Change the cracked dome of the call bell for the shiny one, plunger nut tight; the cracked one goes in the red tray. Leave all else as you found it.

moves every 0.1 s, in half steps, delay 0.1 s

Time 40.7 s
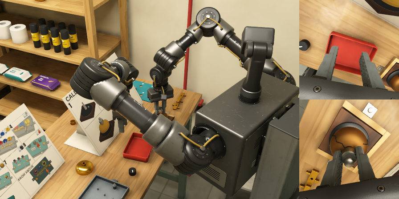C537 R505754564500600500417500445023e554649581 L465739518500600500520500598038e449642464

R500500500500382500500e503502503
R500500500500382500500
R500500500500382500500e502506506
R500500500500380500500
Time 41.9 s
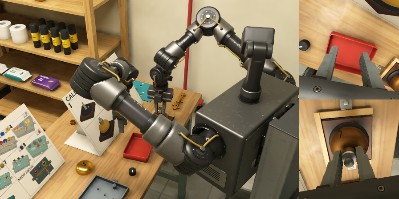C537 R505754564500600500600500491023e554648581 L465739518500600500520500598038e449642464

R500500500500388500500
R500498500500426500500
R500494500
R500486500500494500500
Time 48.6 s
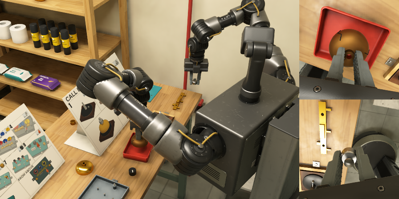C537 R548738600500600500600500495023e605647606 L481752518500600500520500598017e450650476

L500520500e502510509
L500542500e498526517
L500554500e495536519
L500548500
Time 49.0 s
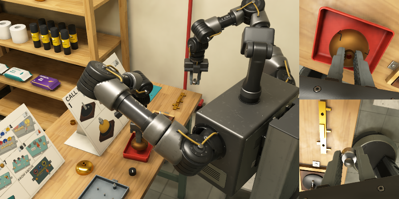C537 R548738600500600500600500495023e605647606 L481759519500600500520500598017e450654479

L500532500
R502498499 L502518499500500500519
hold
hold
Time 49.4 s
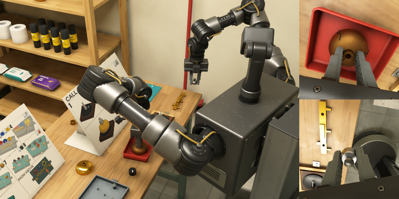C537 R548738600500600500600500495023e606647606 L481763519500600500520500598036e450658480

hold
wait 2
L500476500500490500504
L497454500501478502500
L486442493501472502500
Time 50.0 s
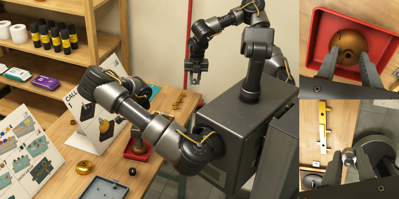C537 R548738600500600500600500495023e606647606 L481762519500600500518500598036e450657480

L470450483500472500500
L443466472499474498500
L419484461500474500500
L405496454500474500500e463500420
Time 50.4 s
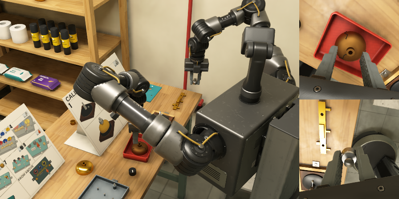C537 R548738600500600500600500495023e606647606 L476752516500600500500500600040e448651471

L404502452500472500500e464508421
L402502453500472500500e460526419
L402502453500472500500e463532420
L401504452500474500500
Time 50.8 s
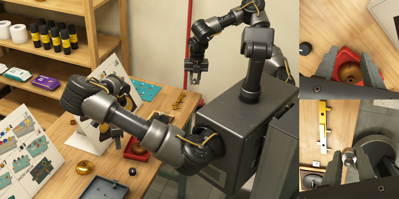C537 R548738600500600500600500495023e606647606 L454752505500600500478500598040e438655451

L401504452498474501500
L404504452498474501500
L407502452501474502500
L420502459501472502500e486526452
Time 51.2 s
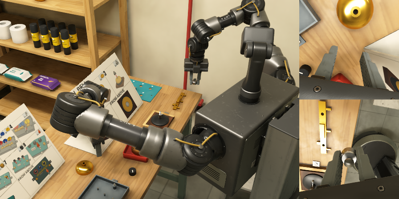C537 R548738600500600500600500495023e606647606 L435753496501600500461500592040e435658438

L439502470500474500500e489526468
L466502484498484501500
hold
hold
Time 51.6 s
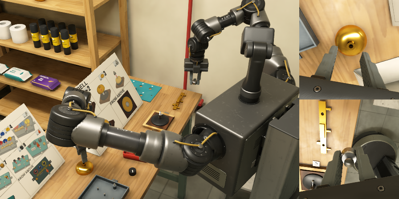C537 R548738600500600500600500495023e606647606 L424753490501600500448500586040e433662434

L503498500500500500500
hold
L499500498
L498512501500500500494
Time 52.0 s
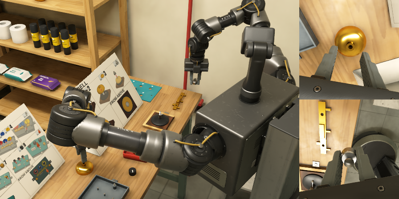C537 R548738600500600500600500495023e606647606 L424753490500600500448500585040e433661434

L502530506
L504544507
L502550506
L503544503
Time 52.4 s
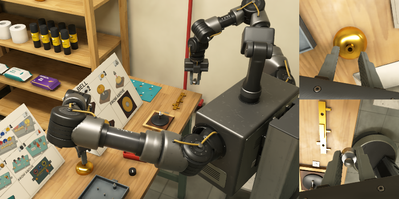C537 R548738600500600500600500495023e606647606 L425758491500600500448500585034e432664436

L501528502
hold
L500502500
hold
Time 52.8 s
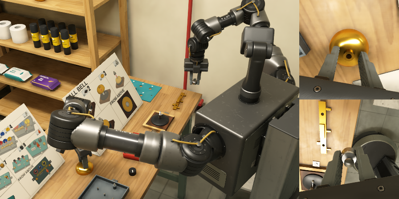C537 R548738600500600500600500495023e606647606 L425764492500600500448500585034e432668437

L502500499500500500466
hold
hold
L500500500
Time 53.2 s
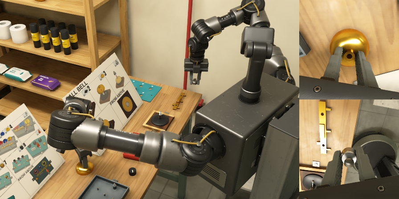C537 R548738600500600500600500495023e606647606 L425764492500600500448500585016e432668437

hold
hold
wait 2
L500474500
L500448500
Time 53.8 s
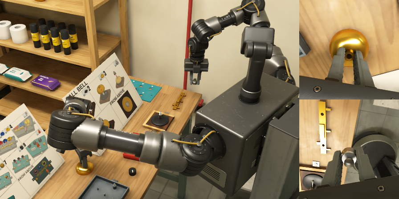C537 R548738600500600500600500495023e606647606 L425763492500600500448500585016e432667437

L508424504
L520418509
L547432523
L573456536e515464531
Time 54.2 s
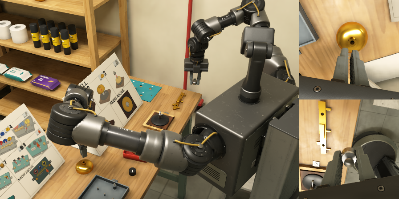C537 R548738600500600500600500495023e606647606 L429748494500600500448500585000e434659436

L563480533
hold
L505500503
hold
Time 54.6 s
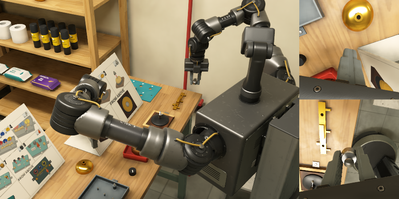C537 R548739600500600500600500495023e606647606 L437746498500600500448500585000e435656440

L497500497500498500540
L488504495500490500500
L471510490500480500500
L452520480500474500500
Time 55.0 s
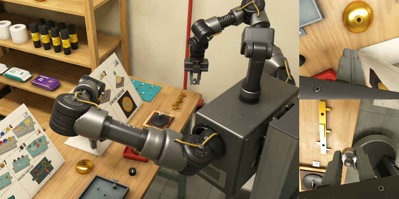C537 R548738600500600500600500495023e606647606 L434747497500600500443500582014e435657439

L440528474500474500500
L451532478500474500500
L469528487501476502500
L488518495501484502500
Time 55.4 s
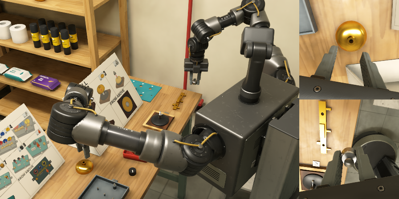C537 R548738600500600500600500495023e606647606 L425752493500600500430500572040e434661436

hold
L500500500
hold
hold
L500518500500500500494
